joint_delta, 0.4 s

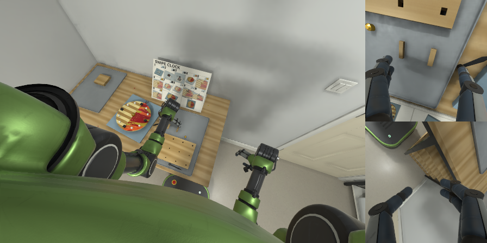R joints 11 -14 110 -14 -102 -69, 385 -253 926, 24 35 -91, 52 74 42, 56, tips 0 -37 145, 12 36 147, -12 36 147. L joints 1 3 86 -30 -92 -85, 480 259 885, 2 -17 -99, -10 98 -17, 126, tips 0 76 146, 12 -75 147, -12 -74 147. Torso joints 790. Base. Camera 92 21 1776, 43 16 -89, 34 -94 0

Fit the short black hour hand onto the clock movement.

R500500501500500500501t500500500i500500500 L505471531501501494500t500500500i500500500m500500500 B500500500
